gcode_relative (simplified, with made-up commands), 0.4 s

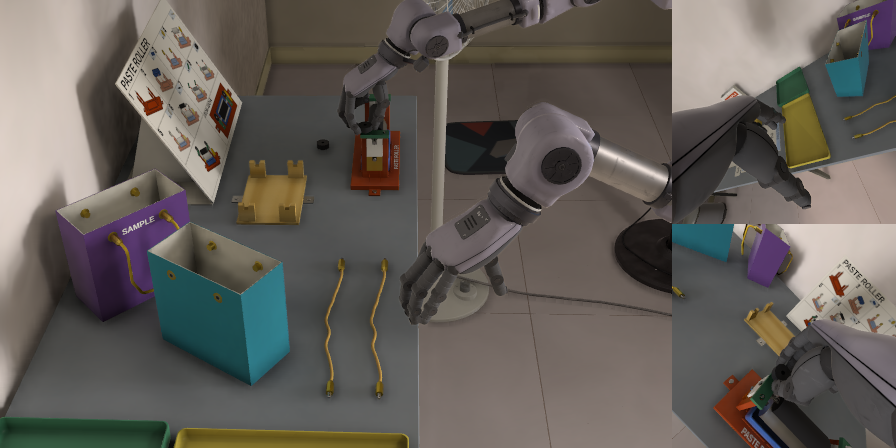R 355 -404 129, -1 1 -100, 100 -1 -1, 18, tips 14 31 124, 22 64 126, 5 63 124, -12 41 58, -27 38 54. L 400 321 287, 0 0 -100, -100 0 0, 96, tips 15 12 123, 26 -105 124, 5 -106 125, -16 -106 122, -40 -102 103. Base. Camera 697 1204 1041, -14 -81 -57, -98 19 -3

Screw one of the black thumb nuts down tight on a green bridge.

T1 G91 G1 X0.6 Y0.0 Z-0.2 A-0.2 B-0.1 C-45.5 S3.0
T1 M100 (ring) -0.1 1.0 -0.5
T1 M100 (little) -0.2 0.8 -1.7
